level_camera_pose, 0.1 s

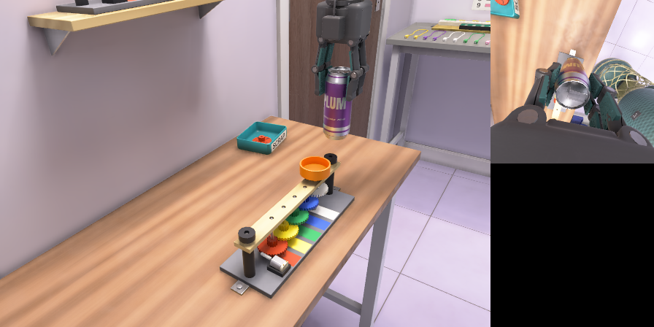R 163 235 682, 0 100 0, 79 0 -61, 50. Camera 488, -3 50 87, 100 6 0
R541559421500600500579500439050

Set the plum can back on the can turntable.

R533560411500600500579500439047
